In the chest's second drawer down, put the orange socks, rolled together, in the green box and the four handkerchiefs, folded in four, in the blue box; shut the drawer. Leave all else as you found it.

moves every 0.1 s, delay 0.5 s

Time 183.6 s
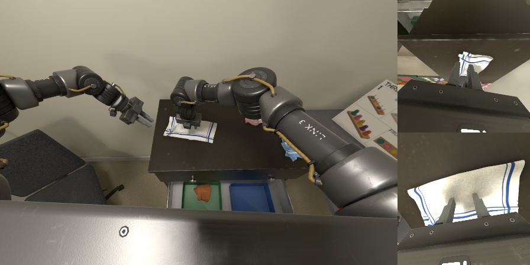C558 R491663368504597525598501482041e537568327 L445646360557582495521492597018e376563314

R500504500500500500497
R500503500
R500502500
R500502500500500500490
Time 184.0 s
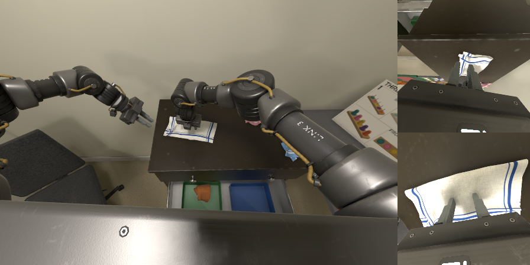C558 R491665368504597525598501482041e537570326 L445646360557582495521492597018e376563314

R500502500500500500490
R500502500500500500490
R500501500500500500490
R500501500500500500491
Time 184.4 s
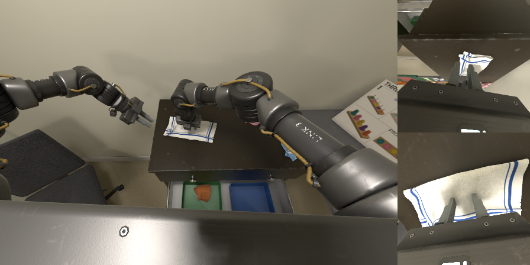C558 R491665368504597525598501482032e536570326 L445646360557582495521492597018e376563314

R501501500500500500491
R501501500500500500491
R501501500500500500494
R500502500500500500494
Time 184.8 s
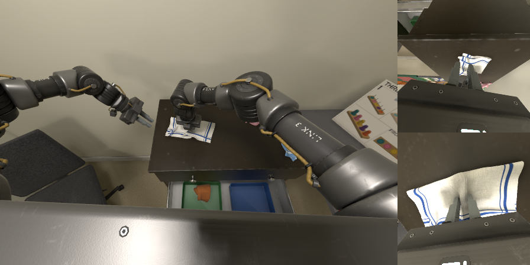C558 R491665368505597526598500482019e536570326 L445646360557582495521492597018e376563314

R500501500500500500495
hold
hold
hold
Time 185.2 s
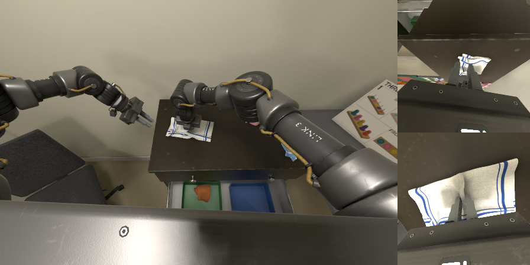C558 R491665368505597526598500482009e536570326 L445646360557582495521492597018e376563314

hold
R501495500
R501489500
R501483500
R500480500
R500476500
R501474500
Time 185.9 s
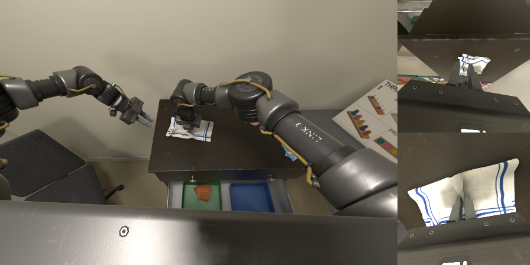C558 R491665368505597526598500482008e536570326 L445646360557582495521492597018e376563314

R501473500
R501474500
R500475499
R500476498
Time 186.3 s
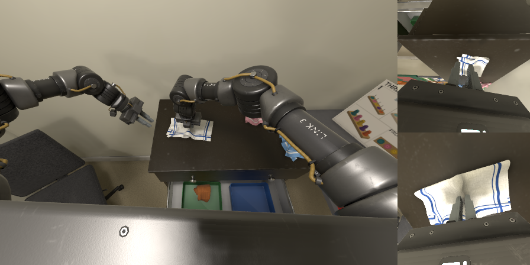C558 R491658368505596526598500482008e538564328 L445646360557582495521492597018e376563314

R500475496
R501475494
R501475492e506476503
R502475490e504472501
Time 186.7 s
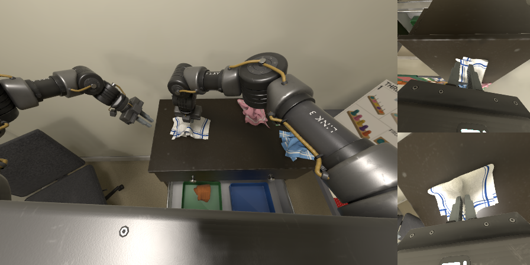C558 R491648368505597526598500482008e540558329 L445646360557582495521492597018e376563314

R502475488e505470500
R501475487e504471499
R501478487e502469497
R501480489e501470496
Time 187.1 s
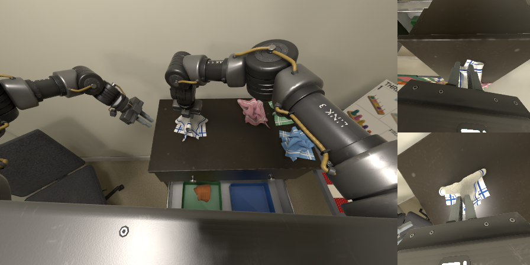C558 R491637366504596526598501482008e542550330 L445646360557582495521492597018e376563314

R501483490e501475496
R501486492e502481497
R501492495
hold
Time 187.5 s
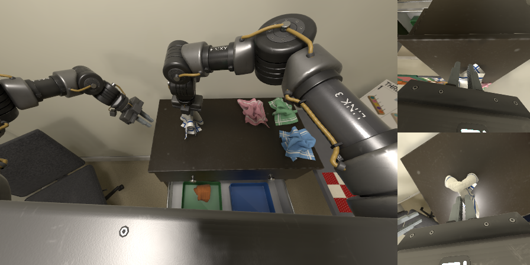C558 R492628362504596526598500482008e543538330 L445646360557582495521492597018e376563314

hold
hold
hold
hold
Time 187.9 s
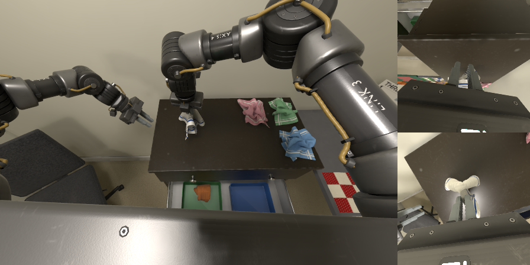C558 R492622358505596526598500482008e543530329 L445646360557582495521492597018e376563314

R500500499
hold
hold
hold
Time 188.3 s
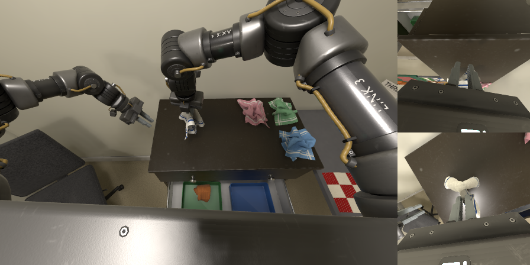C558 R492622358505597526598500481008e543531329 L445646360557582495521492597018e376563314

R500500500
hold
hold
R502498499499503502500 L501498499499500498500
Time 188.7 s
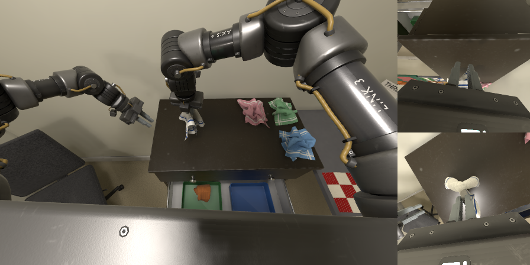C558 R492622358505597526598500482008e543531329 L445646360557582495521492597018e376563314

R503496499499506503500 L503495499498499496500
R505493499498509504500e508491500 L504493498498499494500
R505491499498511504500e508488499 L504491498498499493500
R506489498497512505500e510489500 L504490497497499492500
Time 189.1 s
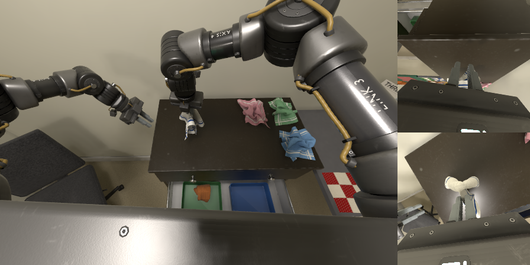C558 R492622358505597526598500481008e543531329 L445646360557582495521492597018e376563314

R506490497497513505500e513494501 L505488498497498492500
R508489498497515506500 L506488497496498491500
R508489499497516506500 L506488497496498490500
R508488499496517506500e516493501 L506488497496498490500
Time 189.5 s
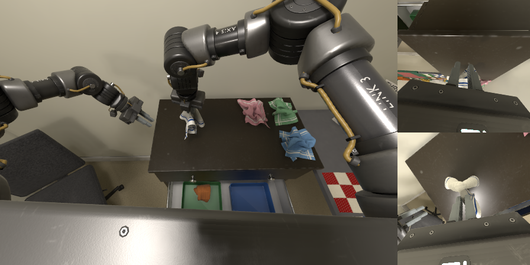C558 R494620357503597523595504471008e546528329 L446644359563577493519493598018e374564312

R507488498496516506500e514488499 L506488497497498490500
R507489498497516506500e515489499 L506488497496499490500
R506490497497516506500 L506489497496499489500
R505490498497516506500 L508489497496498490500
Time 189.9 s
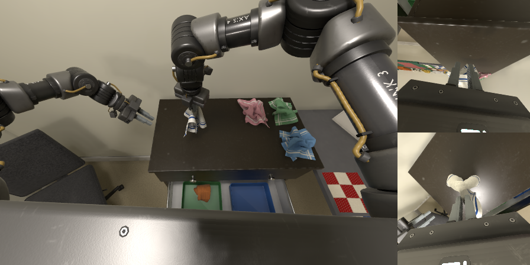C558 R496615357499598519587510452008e552526330 L448639358572569491516496599018e373565310

R506491499496515506500 L508492497497498490503
R505492499496515505500 L508492498498498490500
R504493498495515504500 L508494498498498489504
R503494497495516504500 L509493498499498489500
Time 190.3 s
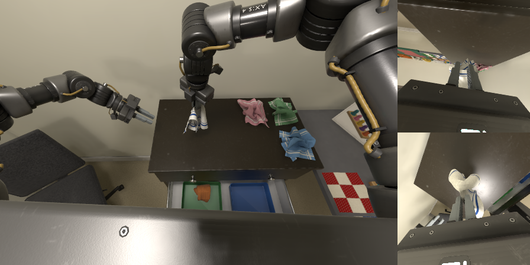C558 R499611356494599515571514431008e558523330 L451634357582556490513499599018e371568309

R503494497495516504500 L510494497499498489500
R503494498495516504500 L512493498499498488500
R504494498494517504500 L513494497499498488503
R504494498494517504500e509497499 L514494498499498488500
